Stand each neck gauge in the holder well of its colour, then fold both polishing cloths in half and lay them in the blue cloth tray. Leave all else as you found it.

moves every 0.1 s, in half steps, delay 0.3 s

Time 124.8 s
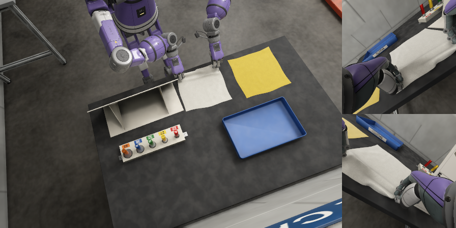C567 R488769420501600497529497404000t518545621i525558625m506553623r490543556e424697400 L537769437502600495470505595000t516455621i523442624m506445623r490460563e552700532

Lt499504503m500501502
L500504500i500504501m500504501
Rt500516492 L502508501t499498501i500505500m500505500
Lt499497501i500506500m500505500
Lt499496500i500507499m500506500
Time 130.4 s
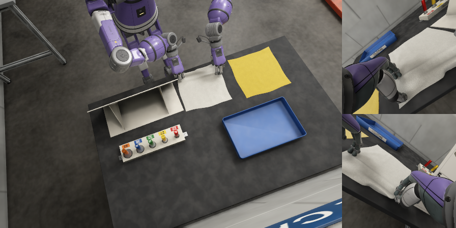C567 R487769420502600497529497404000t518546621i525558625m505551622r490543556e424697400 L538769430500600501470500595049t515486624i523422625m506422625r490459566e552704524

L500510507t501491499i500504500m500503500r500500499
L498510509t501484498i500508499m500507499r500500497
L498510509t502479496i499511498m500510498
L497512510t501483496i499513498m499510498r500500497
L496510512t501489498i499514499m500508499r500500497
L496510512t500494499i499514499m500506500r500500497
L496512512t500496499i499513498r500500497
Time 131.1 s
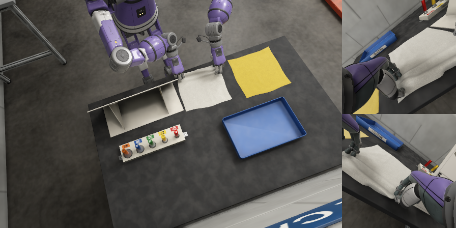C567 R488769420502600497529497404000t518546621i525558625m505551622r490543556e424697400 L538769431500600500470500595027t516469622i524424625m506429623r490459564e552704525

Lt500495499i499514498m500505500r500500497
L497512510t500498500i499512498m500503500
Lt499502502i499510499m500501500r500499497
Lt499505502i500508499m500499501
Lt499506502i500507499
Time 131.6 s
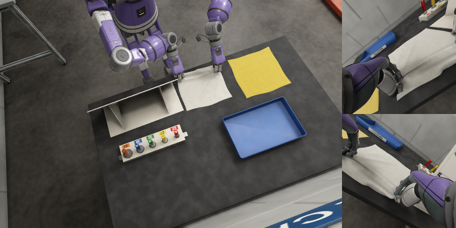C567 R488769420502600497529497404000t518546621i525558625m505551622r490543556e424697400 L538769431500600500470500595009t517459620i523431625m506438623r490459559e552704526

Lt499506502i500506499m500499501r500499500
Lt500505502m500499501r500499502
Lt500504502m500499501r500500503
L497514508503500500500t500503501i499505500m500499501r500501504
L497514508497500498500r500501503
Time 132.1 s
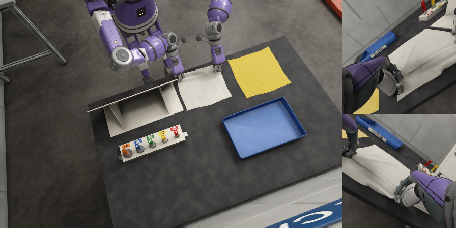C567 R488769420501600497529497404000t518546621i525558625m505551622r490543556e424697400 L538769432500600500470500595015t515465622i524432625m506437624r490458556e552703526

L497512510494500498500r500501503
L497512510494500498500i500505499
L498512506497502498500t500503501r500500502
L499510504498500499500r500500502
L500510503500500500500
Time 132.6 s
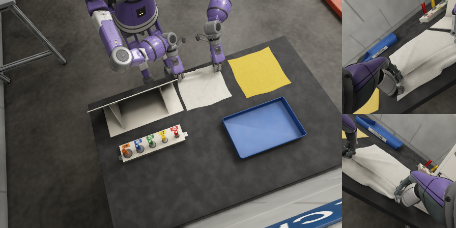C567 R488769420502600497529497404000t518546621i525558625m505551622r490543556e424697400 L538769432501600495470505595017t515466623i524431626m506436625r490459562e552703527

Lt500505501
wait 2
L500492503i500501500r500500501
L499482504504500501500t500506502i500499500m500498500
L499476504506500502500t500511501i500493500m500492500r500501502
L499480504509500504500t500516500i500485500m500486500
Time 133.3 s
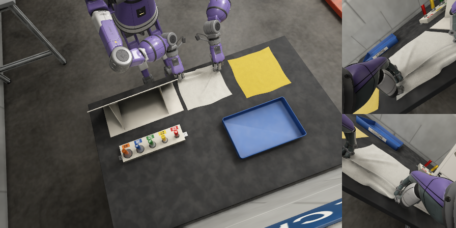C567 R488769420502600497529497404000t518546621i525558625m505551622r490543556e424697400 L537769433502600494470507595014t515465623i524436625m506436625r490459564e552703529

L499488504t500515500i500486500m500486500r500500501
hold
L500500500
hold
hold
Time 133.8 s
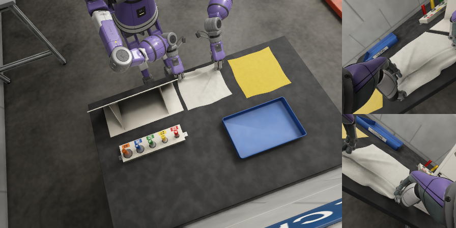C567 R488769420501600497529497404000t518546621i525558625m505551622r490543556e424697400 L537765434500600499470501595044t515483624i524423625m506423625r490460566e553701528

hold
L501500498t500496500i500503500m500503500
L502500494t500494500i500505500m500505500
Lt500494500i500505500m500505500
L501502496t500496500i500505500m500505500
L501506496t500499500i500501500m500501500
L498512493t500492499i499504500m500504499r500500498
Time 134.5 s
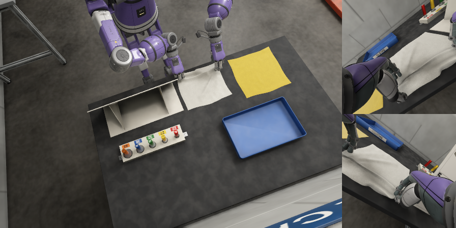C567 R488769420501600497529497404000t518546621i525558625m505551622r490543556e424697400 L538765433500600499470501595046t515484624i524423625m506422625r490460566e553701528

L499516494t500499500i500501500m500501500r499500500
L500518497t500493499i500504499m500504499r500500499
L500516500t500502500i500499500m500500501r500500501
L499512502i500499500
L500506500
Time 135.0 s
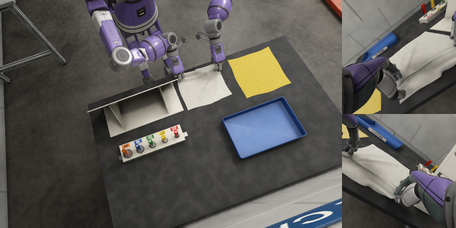C567 R488769420501600497529497404000t518546621i525558625m505551622r490543556e424697400 L537767432500600499470501595033t515477624i523428625m506428625r490460565e552703527

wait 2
Lt500501501m500499500
L500502500
L500504500
L500506500m500499500
Lt500502500
Lm500499500
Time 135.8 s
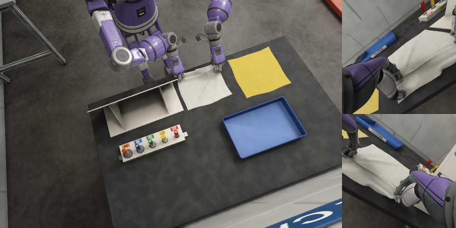C567 R488769420501600497529497404000t518546621i525558625m505551622r490543556e424697400 L537769432500600499470501595035t515478624i524428625m506428625r490460566e552704526

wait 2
Lt500499500i500502500m500502500
L499508504t501496500i500501500
Lt501488498i500504500m500505499r500500498
L498508506t502481495i499508498m500509497r500500497
L498506506t502480495i499509498m500509497
L499506504498500499500i499508498m500507498r500500497
L500504507t501493498i500506499r500500497
L498504509t500496499i500506499m500504500
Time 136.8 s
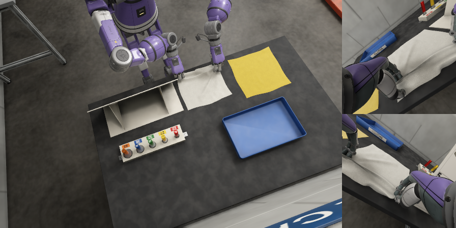C567 R487769420502600497529497404000t518546621i525558625m505551622r490543556e424697400 L537769433500600499470501595024t515472623i523432625m506433624r490460564e552704527

L498506509t500496499i500506499r500500497
Lt500496499i499506499m500504499
Lt500495499i499507499m499504499r500499497
Lm499505499
Lr500499498
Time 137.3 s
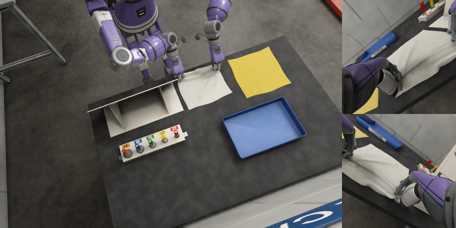C567 R488769420501600497529497404000t518546621i525558625m505551622r490543556e424697400 L537770434501600498470502595002t517456619i523437624m506440622r490460561e552703528

Lt500497500m500503500r500499499
Lr500499499
Lt501493498i499509498m500505498r500499499
Lt501492497m500506498
Lt501491497i499509498
Lm500506498
Lt501490496i499510497m500507497
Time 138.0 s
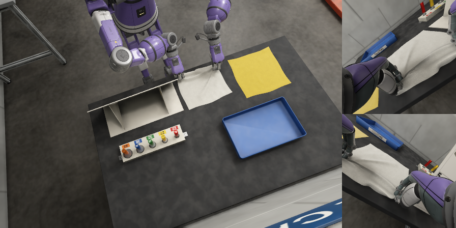C567 R488769420501600497529497404000t518546621i525558625m505551622r490543556e424697400 L537769434501600498470503595001t516456621i523439625m506442624r490457556e552703528

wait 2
R501492498t500515493 L498498503
R501480498t500513495i497488496m500496498 L499486502t500491497m500506498
R502464497t500511495i497489496 L501468498t500492497i499508498
R501456496t499511496m501497499 L504456495
R501460496t499510496 L501460496
R501470496i498489496 L501470496m499506497
R501484498t499509496 L501486498
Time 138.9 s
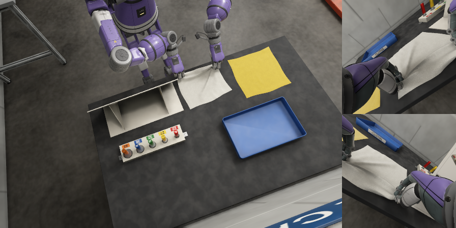C567 R488765420502600497529497404000t518546622i524558626m505551623r490543556e424695399 L537766434501600498470502595000t516456622i524442625m507443624r490457556e552702528

L500494500t500492497
Ri497490497
hold
hold
hold
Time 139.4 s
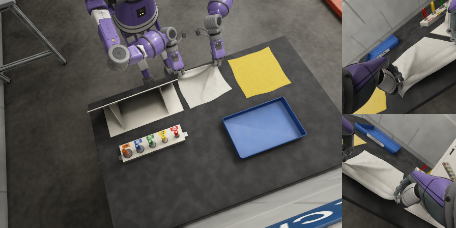C567 R488758419501600497529497404000t518545622i525558626m506552623r490543556e424691398 L537760433501600499470502595000t516457622i524442625m506443624r490457556e553699528

hold
R504486495500494500500 L506488495500504500500
R510466487499490502500 L511470488497510500500
R518440479499488502500 L519448482497512500500
R523422472502486501500 L524434478500510500500
R528408466502486501500t499509497 L529422472500510500500
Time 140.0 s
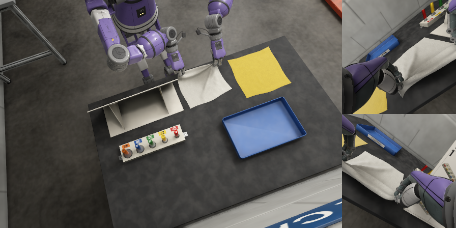C567 R489756418501600497532497405000t518545622i524558626m506551623r490543556e424691398 L538758432501600498472502596000t516457622i524442625m506443624r490457556e554699528

R529404464500486500500 L530418470500510500500
R531400466500486500500 L530414470500510500500
R529402464500486500500t499509496i498489496 L530416470502510501500
R529404464500486500500 L528416469500510500500
R529402464501486498500 L528416469500510500500
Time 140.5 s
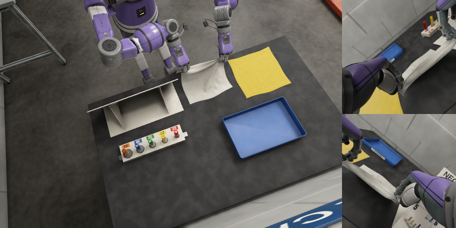C567 R495735411501600497543497410000t518545622i524558626m506551623r490543556e421676395 L544740426501600497481503598000t516457622i524442625m506443624r490457556e556693525

R528408466501486498500 L528422473500510500500m500506498e508478463
R527412468500486500500 L528424473500510500500
R521430476500488500500 L521440478500510500500
R515450484500488500500 L514460485500510500500
R507476490 L508480493500508500500
